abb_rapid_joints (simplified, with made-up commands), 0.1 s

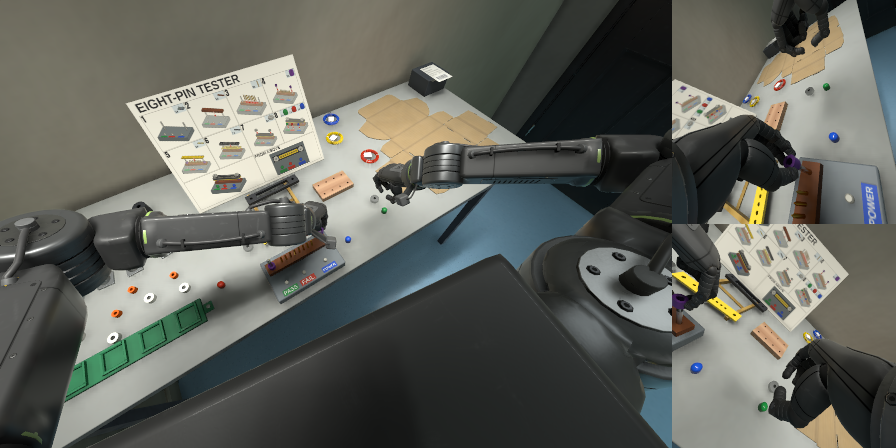R joints 79 85 -106 131 38 -45 57, 413 -296 937, 0 0 -100, 98 19 0, 5, tips 15 27 90, 15 53 92, 5 37 62, -8 34 56, -18 33 50. L joints 75 12 -106 107 34 -60 75, 409 -112 900, -2 -2 -100, -77 64 0, 9, tips 12 -26 104, 20 -49 106, 6 -48 105, -8 -36 47, -18 -35 42. Torso joints 780. Base. Camera 115 -29 1434, 47 -21 -86, -40 -92 0
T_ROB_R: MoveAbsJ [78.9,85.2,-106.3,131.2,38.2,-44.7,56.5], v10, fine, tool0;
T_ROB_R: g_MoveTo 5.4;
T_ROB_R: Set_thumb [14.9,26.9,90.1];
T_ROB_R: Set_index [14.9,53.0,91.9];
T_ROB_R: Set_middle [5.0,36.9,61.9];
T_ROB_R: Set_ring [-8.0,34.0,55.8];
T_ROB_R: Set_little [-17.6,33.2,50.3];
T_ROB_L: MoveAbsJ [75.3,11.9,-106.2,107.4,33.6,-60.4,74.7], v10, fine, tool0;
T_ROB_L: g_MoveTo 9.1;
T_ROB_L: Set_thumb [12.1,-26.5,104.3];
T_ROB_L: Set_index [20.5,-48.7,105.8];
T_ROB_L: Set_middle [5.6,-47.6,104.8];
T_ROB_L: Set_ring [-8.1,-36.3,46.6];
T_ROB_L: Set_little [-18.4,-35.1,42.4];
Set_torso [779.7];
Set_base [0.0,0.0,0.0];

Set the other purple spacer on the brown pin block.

T_ROB_R: Set_index [14.9,52.6,91.7];
T_ROB_R: Set_middle [4.9,37.0,62.0];
T_ROB_R: Set_little [-17.4,33.2,50.4];
T_ROB_L: MoveAbsJ [74.3,11.7,-106.7,106.5,32.5,-59.8,74.8], v40, fine, tool0;
T_ROB_L: g_MoveTo 0.0;
T_ROB_L: Set_thumb [14.3,-39.6,100.3];
T_ROB_L: Set_index [18.0,-37.8,101.8];
T_ROB_L: Set_middle [5.2,-43.5,102.7];
T_ROB_L: Set_ring [-8.2,-36.5,46.4];
T_ROB_L: Set_little [-18.1,-35.1,42.4];
